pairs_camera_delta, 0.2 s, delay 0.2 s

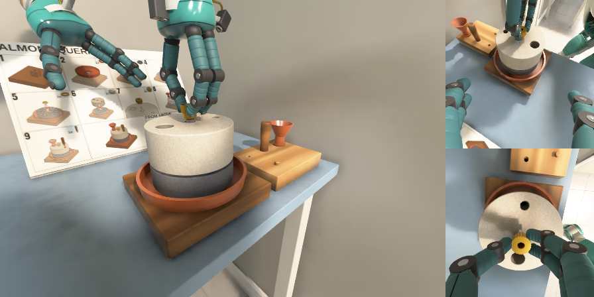R -50 -69 289, 0 93 37, 75 25 -61, 18, tips 0 -18 146, 12 16 147, -12 18 147. L -207 -123 334, 62 78 4, -39 35 -85, 126, tips 0 76 146, 12 -74 147, -12 -75 146. Base. Head 8 22. Camera 1005, 0 -93 -37

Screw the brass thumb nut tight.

R: position x=+1 y=+0 z=+1 rotation rx=+0.0 ry=+43.5 rz=+17.5 grip=-15 thumb thumb_x=+0 thumb_y=+10 thumb_z=-4 index index_x=+0 index_y=-8 index_z=-3 middle middle_x=+0 middle_y=-9 middle_z=-3 | L: position x=+0 y=+0 z=+0 grip=-1 thumb thumb_x=+0 thumb_y=+0 thumb_z=+0 index index_x=+0 index_y=+0 index_z=+0 middle middle_x=+0 middle_y=+0 middle_z=+0 | base forward=+0 left=+0 turn_left=+0.0
